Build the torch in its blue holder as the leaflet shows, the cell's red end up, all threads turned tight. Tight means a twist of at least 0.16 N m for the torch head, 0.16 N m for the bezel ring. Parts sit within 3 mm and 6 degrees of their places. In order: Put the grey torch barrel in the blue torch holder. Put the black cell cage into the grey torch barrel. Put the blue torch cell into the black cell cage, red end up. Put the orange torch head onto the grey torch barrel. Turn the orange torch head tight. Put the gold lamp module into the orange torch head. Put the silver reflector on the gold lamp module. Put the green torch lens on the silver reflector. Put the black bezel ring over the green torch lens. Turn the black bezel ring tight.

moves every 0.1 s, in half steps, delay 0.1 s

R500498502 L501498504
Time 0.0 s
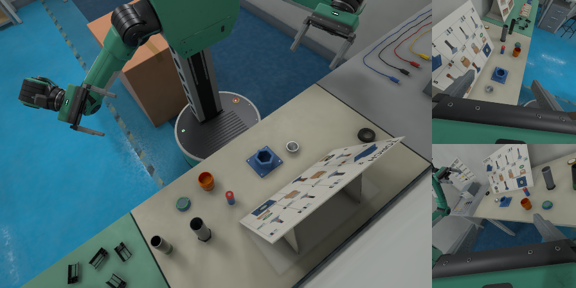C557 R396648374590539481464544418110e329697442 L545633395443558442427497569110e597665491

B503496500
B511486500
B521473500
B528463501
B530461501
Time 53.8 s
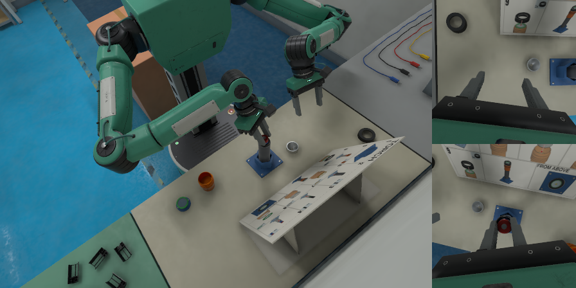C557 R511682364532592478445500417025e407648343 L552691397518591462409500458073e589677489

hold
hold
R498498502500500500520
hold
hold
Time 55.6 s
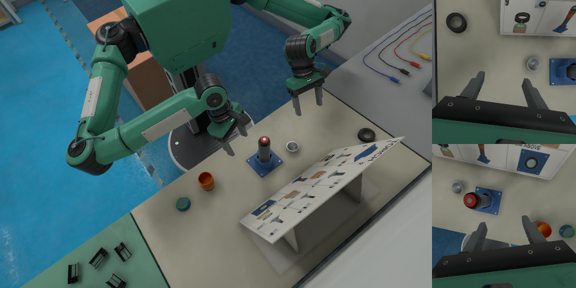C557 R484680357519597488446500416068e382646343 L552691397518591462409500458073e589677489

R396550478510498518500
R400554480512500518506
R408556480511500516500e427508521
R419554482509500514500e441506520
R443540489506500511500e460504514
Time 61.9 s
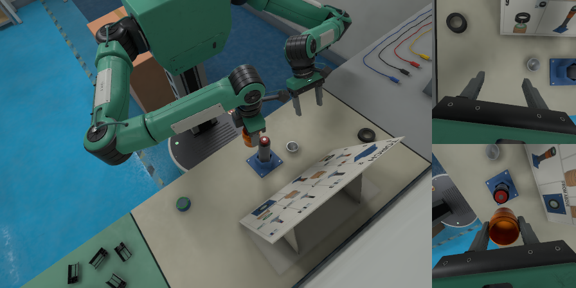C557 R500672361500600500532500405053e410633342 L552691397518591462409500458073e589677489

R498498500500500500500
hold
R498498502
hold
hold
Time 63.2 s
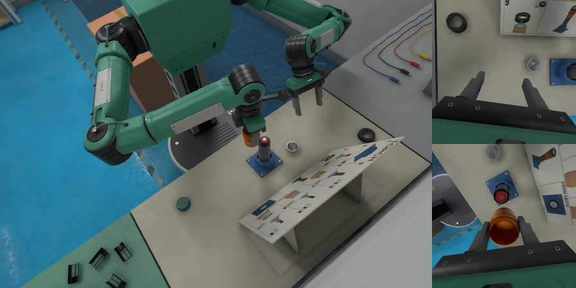C557 R500672362500600500533500406053e410633342 L552691397518591462409500458073e589677489

R531506512
R539508512
R535508513
R526504509
R511504504
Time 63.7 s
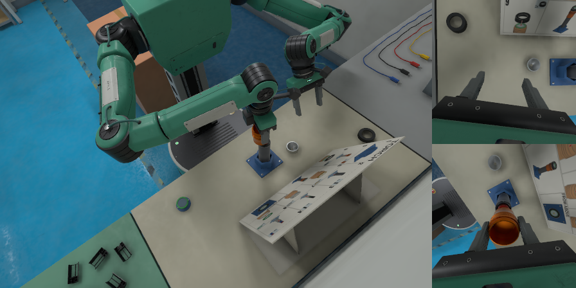C557 R508674364500600500533500406053e419634344 L552691397518591462409500457073e589677489

R502506502
R496508501
R496508501
R496510501
R498510502
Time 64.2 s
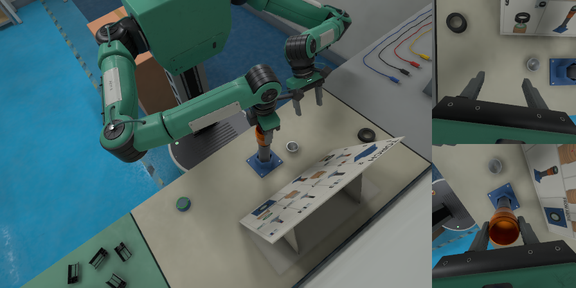C557 R509677364500600500533500406053e419635344 L552691397518591462409500458073e589677489

R498510502
R498510500
R498510500
R498510500
R498510502
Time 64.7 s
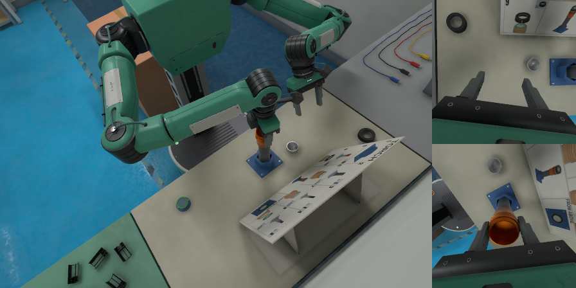C557 R509680364500600500533500406053e419637344 L552691397518591462409500458073e589677489

R496510501
hold
hold
R498504500
hold
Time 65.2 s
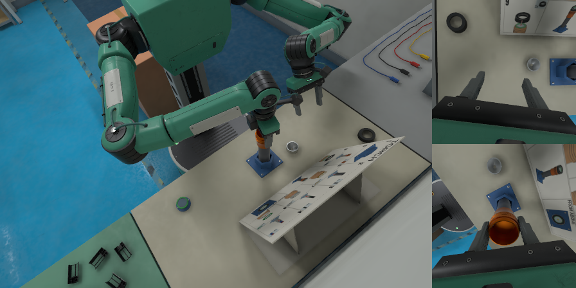C557 R509681365500600500533500406053e419637344 L552691397518591462409500458073e589677489

R498504500500506500500
R496504501500540500500
R496504501500578500500
R496504501500598500500
R498506500502602502500
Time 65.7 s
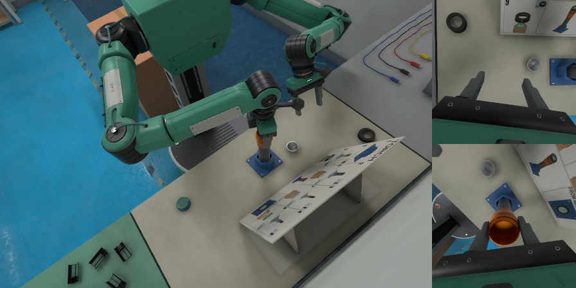C557 R510681365500600500497500400053e419638344 L552691397518591462409500458073e589677489

R498506500502604502500
R496506503500604500500
R496504503500602500500
R496504501502602500500
R498504500502604500500
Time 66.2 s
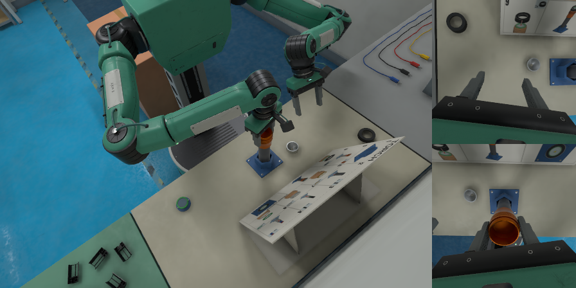C557 R510681365500600499419500441053e419639344 L552691397518591462409500458073e589677489

R498504500502604500500
R498506502502602500500
R498506502502602500500
R498504500502602500500
R498504500502604500500
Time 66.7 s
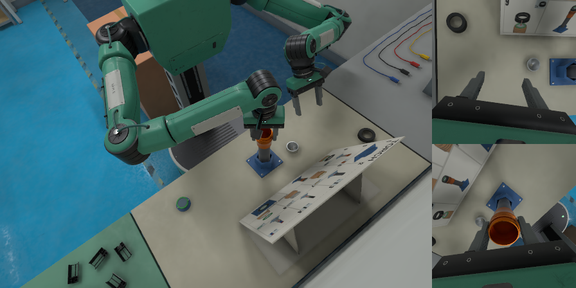C557 R510681365500600499402500519053e420639345 L552691397518591462409500458073e589677489

R496506501502604500500
R496504501502596500500
R496504501502562500500
hold
R498504500500506500500
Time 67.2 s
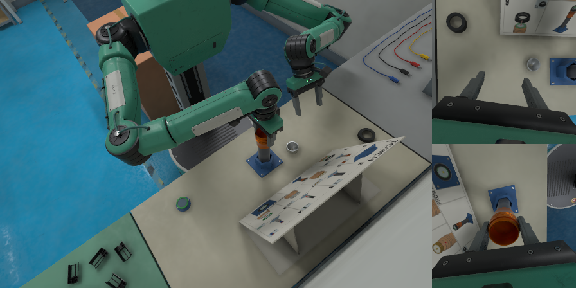C557 R510681365500600500446500584053e420641345 L552691397518591462409500458073e589677489

hold
hold
R496506501502500500512
hold
hold
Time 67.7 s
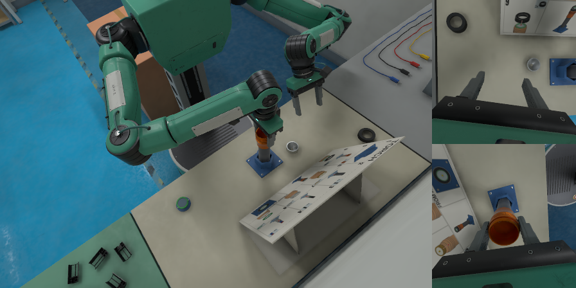C557 R510682365499600500448500585065e419641345 L552691397518591462409500458073e589677489

hold
R498496502500492498500
R498498502498456498500
R498498500498416500500
R498498500498394500500
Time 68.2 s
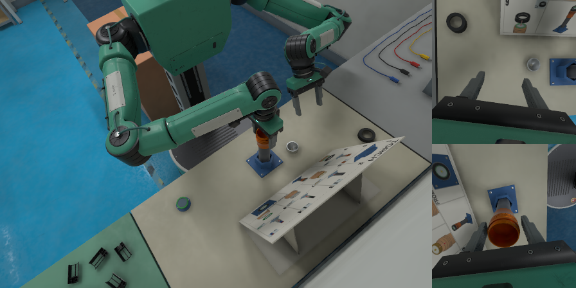C557 R510682365500600500438500578065e419641345 L552691397518591462409500458073e589677489

R498498500500390500500
R496498501500388498500
R496498501500388498500
R496498501498388500500
R498498502498390500500
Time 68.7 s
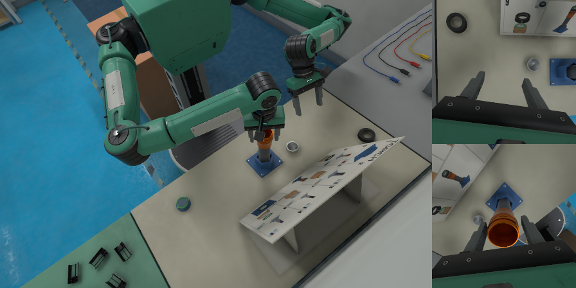C557 R509682365500600500402500482065e419640345 L552691397518591462409500458073e589677489

R498498502500390498500
R498498500500388498500
R496498501498388498500
R498498500498390500500
R498498500500390500500
